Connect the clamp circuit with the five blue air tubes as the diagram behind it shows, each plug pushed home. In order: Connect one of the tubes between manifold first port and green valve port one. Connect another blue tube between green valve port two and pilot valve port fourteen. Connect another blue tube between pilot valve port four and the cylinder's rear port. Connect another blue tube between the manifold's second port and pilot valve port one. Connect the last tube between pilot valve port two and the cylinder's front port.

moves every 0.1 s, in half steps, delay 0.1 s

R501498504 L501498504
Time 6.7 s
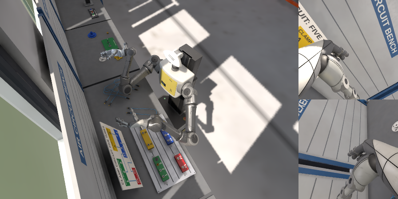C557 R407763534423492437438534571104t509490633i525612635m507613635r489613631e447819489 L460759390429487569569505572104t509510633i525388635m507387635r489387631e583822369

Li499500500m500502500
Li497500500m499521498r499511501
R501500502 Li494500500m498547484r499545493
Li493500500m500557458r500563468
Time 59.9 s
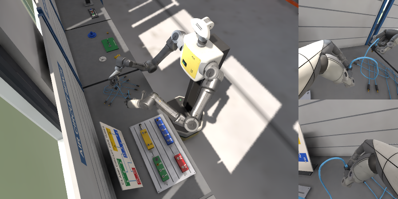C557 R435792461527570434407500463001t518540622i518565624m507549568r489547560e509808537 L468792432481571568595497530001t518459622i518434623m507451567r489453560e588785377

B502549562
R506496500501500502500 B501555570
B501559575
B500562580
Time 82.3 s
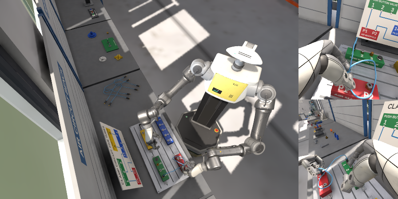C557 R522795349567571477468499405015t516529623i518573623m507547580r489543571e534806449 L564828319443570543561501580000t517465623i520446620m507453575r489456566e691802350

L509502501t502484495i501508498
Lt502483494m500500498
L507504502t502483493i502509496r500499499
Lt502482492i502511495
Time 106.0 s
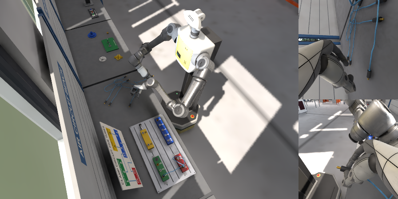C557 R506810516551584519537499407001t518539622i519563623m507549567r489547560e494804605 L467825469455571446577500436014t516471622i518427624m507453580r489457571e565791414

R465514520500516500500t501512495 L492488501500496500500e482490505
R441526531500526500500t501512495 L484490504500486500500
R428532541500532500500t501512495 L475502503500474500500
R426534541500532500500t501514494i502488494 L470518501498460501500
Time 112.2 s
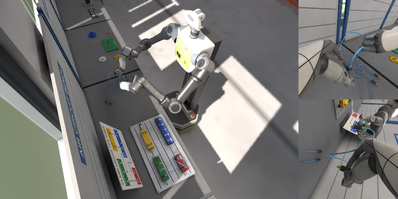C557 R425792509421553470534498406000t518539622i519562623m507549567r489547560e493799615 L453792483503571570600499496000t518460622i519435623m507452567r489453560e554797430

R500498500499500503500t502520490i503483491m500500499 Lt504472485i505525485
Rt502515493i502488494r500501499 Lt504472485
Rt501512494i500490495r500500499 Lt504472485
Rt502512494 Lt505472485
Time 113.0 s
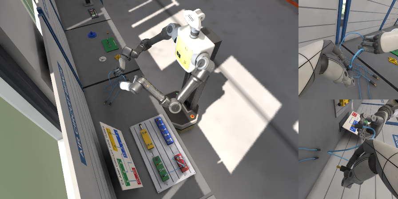C557 R424792509420552470534498406001t518538622i519562623m507549567r489547560e494800615 L453792483503571570600499497000t518459622i519435624m507452567r489453560e555797430

Lt505472485
Lt505472485
Lt505472485 B500503504
Lt505472485 B501511515
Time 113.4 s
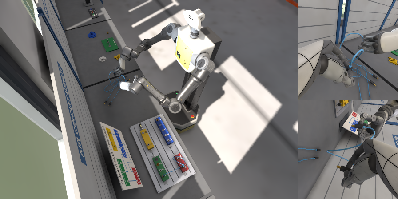C557 R424792508421552469535498406001t518538622i519562623m507549567r489547560e494800615 L453792482503571570600499497000t518459622i519435624m507452567r489453560e555797429

Lt505472485 B501520528
Lt505472485 B501530542
R506496489 Lt505472485 B501538554
L507496495 B501545564
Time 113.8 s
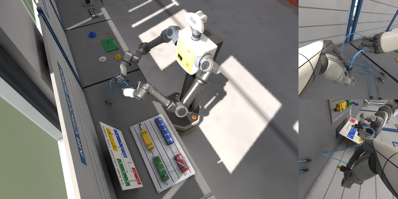C557 R434792478424552460545498411001t518538622i519562623m507549567r489547560e490800591 L465792456495571570600499508000t518459622i519435624m507452567r489453560e573797414

B500550571
B500554576
B500556579
B500556580
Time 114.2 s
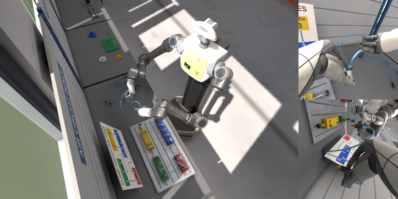C557 R461792425434552446563498422001t518538622i519562623m507549567r489547560e492800548 L496792410480571568596499529000t518459622i519435624m507452567r489453560e610797392

B500554577
B501550571
B501545564
B501538554
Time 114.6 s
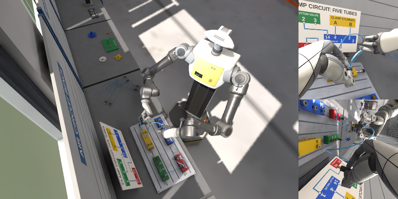C557 R498792379447552433577498437001t518538622i519562623m507549567r489547560e502800507 L535792372466571562588500548000t518459622i519435624m507452567r489453560e649797379

B500529542
B501520529
B500510515
hold
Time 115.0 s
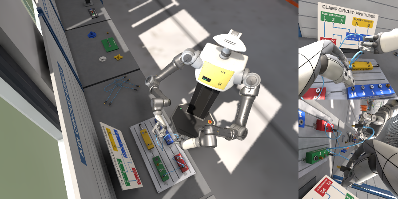C557 R517792362453552429583498444001t518538622i519562623m507549567r489547560e510800490 L555792358460571559583500556000t518459622i519435624m507452567r489453560e668797375

hold
hold
hold
hold
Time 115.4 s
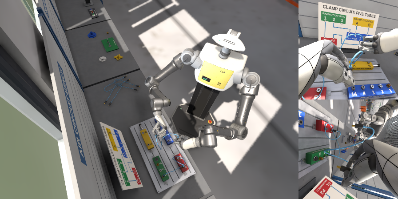C557 R516792363453552429583498444001t518538622i519562623m507549567r489547560e510800490 L554792359461571559583499556000t518459622i519435624m507452567r489453560e668797376

hold
hold
hold
hold
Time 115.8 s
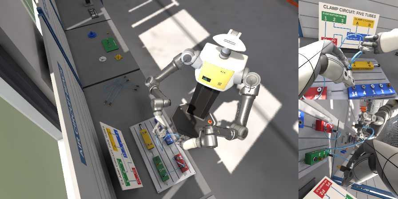C557 R516792363453552429583498444001t518538622i519562623m507549567r489547560e510800490 L554792359461571559583499556000t518459622i519435624m507452567r489453560e668797376

hold
hold
hold
hold
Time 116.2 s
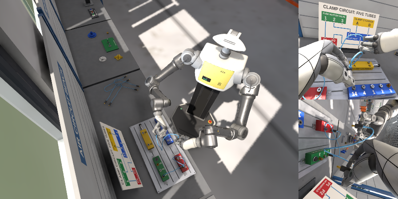C557 R516792363453552429583498444001t518538622i519562623m507549567r489547560e510800490 L554792359461571559583499556000t518459622i519435624m507452567r489453560e668797375

Lt506472484i504525486
hold
hold
hold
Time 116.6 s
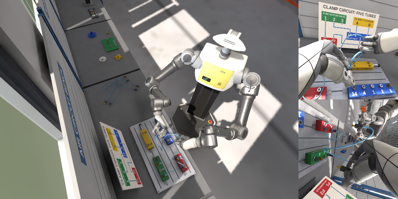C557 R516792363453552429583498444001t518538622i519562623m507549567r489547560e510800490 L554792359461571559583499556000t518459622i519435624m507452567r489453560e668797376

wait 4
L501500504
L495508510500496500500
L488524518500490500500
Rt502513494i502491496 L475550531500482500500
L468574540501474497500
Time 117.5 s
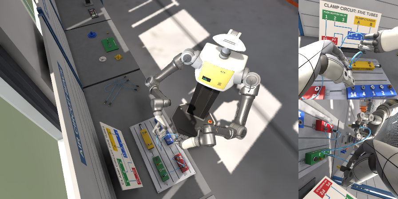C557 R516792363453552429583498444001t518538622i519562623m507549567r489547560e510800490 L551798362457571556579499561000t518459622i519435624m507452567r489453560e667802380

L464594546501468497500e486560574
L465604543501466497500e495552566
L472598534500472500500e506534545
L483580524500482500500e508522531
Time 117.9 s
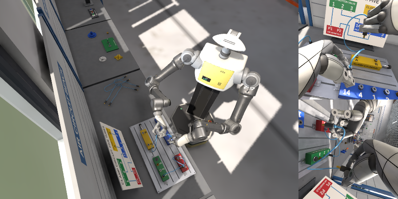C557 R516792363453552429583498444001t518539622i520563623m507549567r489547560e510800490 L544818369448571546564497577000t518459622i519435624m507452567r489453560e666812393

L494554513500490500500e504514522
L500532506
L501512502
hold
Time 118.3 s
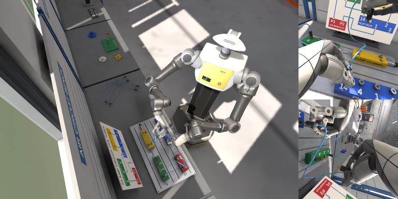C557 R516792363453552429583498444001t518539622i520563623m507549567r489547560e510800490 L542826371446571544561497579000t518459622i519435624m507452567r489453560e667814396

hold
hold
hold
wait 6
Lt507472483i504524486
